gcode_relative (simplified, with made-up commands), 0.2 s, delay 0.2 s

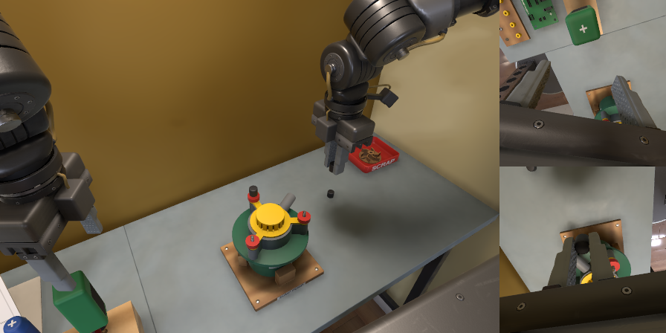R 451 -104 1021, 0 0 -100, -100 -7 0, 16. L 386 345 1094, 0 0 -100, 90 -43 0, 74. Camera 70 231 1432, 71 -29 -65, -41 -91 -4

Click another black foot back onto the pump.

T1 G91 G1 X-14.4 Y31.5 Z-10.5 A0.0 B0.0 C0.0 S0.3
T2 G91 G1 X-0.1 Y0.0 Z0.0
